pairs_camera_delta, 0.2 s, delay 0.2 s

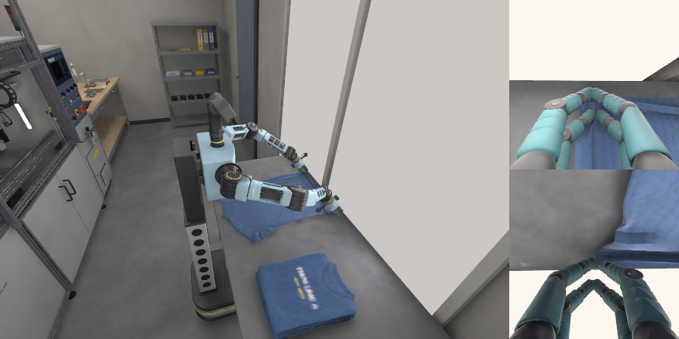R 484 244 1359, 59 56 59, -27 -54 79, 0, tips 19 -3 131, 19 7 133, -19 3 132, -19 -6 132. L 365 10 1703, 59 57 58, 28 53 -80, 0, tips 18 2 131, 19 -7 133, -19 -5 133, -19 10 132. Base. Camera 1810, 1 -83 -56

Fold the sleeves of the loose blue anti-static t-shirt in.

R: position x=+6 y=+1 z=+0 rotation rx=-0.5 ry=-0.3 rz=+0.5 thumb thumb_x=+0 thumb_y=+28 thumb_z=-20 index index_x=+0 index_y=-43 index_z=-37 middle middle_x=+0 middle_y=-41 middle_z=-36 ring ring_x=+0 ring_y=+40 ring_z=-33 | L: position x=+0 y=+2 z=-1 rotation rx=+0.3 ry=+0.0 rz=+0.1 thumb thumb_x=+0 thumb_y=-28 thumb_z=-21 index index_x=+0 index_y=+42 index_z=-35 middle middle_x=+0 middle_y=+42 middle_z=-36 ring ring_x=+0 ring_y=-43 ring_z=-33 | base forward=+0 left=+0 turn_left=+0.0
